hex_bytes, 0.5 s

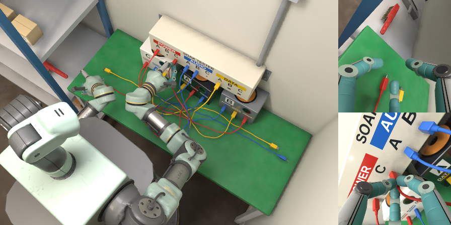R -32 1152 674, 52 29 80, -16 96 -24, 1, tips 0 -4 144, 9 7 147, -9 6 147. L -417 1303 701, -51 57 64, -36 -82 45, 45, tips 0 30 146, 27 -15 147, -26 -15 146. Base. Camera 1372, -3 93 38, 100 3 0

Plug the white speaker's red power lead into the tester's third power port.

7EA8437617E97EA809CDB8005FA8C4A2794293E5CC94994A76D7AE7C180492D731AEA800800800800800800800800800806801800
